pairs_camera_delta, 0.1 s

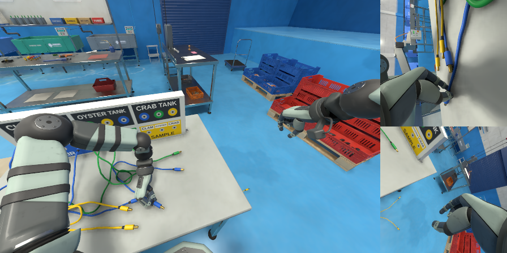R 318 16 421, 20 69 69, -32 -63 71, 11, tips 13 22 104, 13 56 105, 5 36 62, -8 34 55. L -150 298 504, 49 80 34, 45 -56 69, 0, tips 12 -29 105, 13 -48 107, 5 -36 62, -8 -34 55. Base. Head 7 41. Camera 1369, 0 -75 -66

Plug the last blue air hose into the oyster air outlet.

R: position x=+0 y=+0 z=+0 grip=+1 thumb thumb_x=+0 thumb_y=-1 thumb_z=+0 index index_x=+0 index_y=+1 index_z=+0 middle middle_x=+0 middle_y=+0 middle_z=+1 ring ring_x=+0 ring_y=+0 ring_z=+0 | L: position x=+0 y=+0 z=+0 grip=-1 thumb thumb_x=+3 thumb_y=-20 thumb_z=-7 index index_x=+4 index_y=+20 index_z=-8 middle middle_x=+0 middle_y=+0 middle_z=-3 ring ring_x=+0 ring_y=+0 ring_z=-2 | base forward=+0 left=+0 turn_left=+0.0
